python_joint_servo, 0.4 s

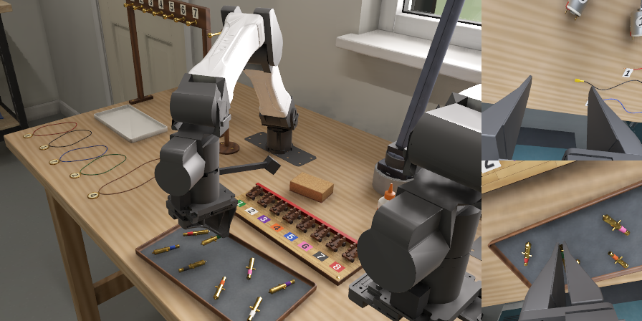R joints 29 40 69 70 91 33, 410 -85 41, 3 0 -100, 8 100 0, 5. L joints 1 24 75 80 91 1, 396 295 118, 0 2 -100, 0 100 2, 75. Camera 815 441 550, -56 -67 -49, -76 65 -1
right.servo_j([0.501, 0.695, 1.199, 1.219, 1.591, 0.579])
right.gripper.move(0.005)
left.servo_j([0.021, 0.425, 1.318, 1.400, 1.589, 0.017])
left.gripper.move(0.075)

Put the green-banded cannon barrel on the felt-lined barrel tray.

right.servo_j([0.488, 0.711, 1.229, 1.178, 1.585, 0.572])
right.gripper.move(0.000)
